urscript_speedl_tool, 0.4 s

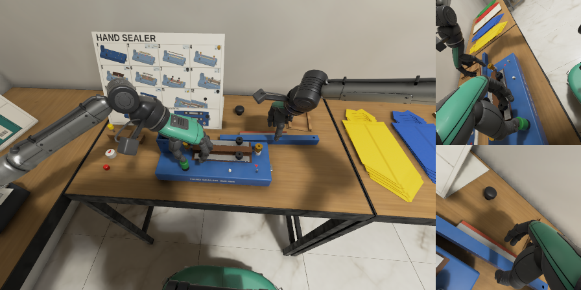R 180 445 410, -1 99 -14, 2 14 99, 55, tips 15 12 124, 24 82 125, 7 82 125, -10 40 66, -22 40 59. L -73 401 274, -1 100 0, -99 -1 -10, 32, tips 15 -23 124, 24 -70 125, 7 -70 125, -10 -40 66, -22 -39 60. Base. Head 4 43. Camera 495, -1 79 62, 100 1 0

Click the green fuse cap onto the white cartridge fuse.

speedl(in_tool([0.000, 0.000, 0.000, 0.00, 0.00, 0.00]), a=5) # right
rq_move(107) # right
set_thumb([0.000, 0.000, 0.000]) # right
set_index([0.000, 0.000, 0.000]) # right
set_middle([0.000, 0.000, 0.000]) # right
set_ring([0.000, 0.000, 0.000]) # right
set_little([0.000, 0.000, 0.000]) # right
speedl(in_tool([-0.001, -0.001, -0.011, 0.00, 0.00, 0.00]), a=5) # left
rq_move(172) # left
set_thumb([0.000, 0.000, 0.000]) # left
set_index([0.000, 0.000, 0.000]) # left
set_middle([0.000, 0.000, 0.000]) # left
set_ring([0.000, 0.000, 0.000]) # left
set_little([0.000, 0.000, 0.000]) # left
set_base([0.000, 0.000, 0.000])
set_head([0.00, 0.00])
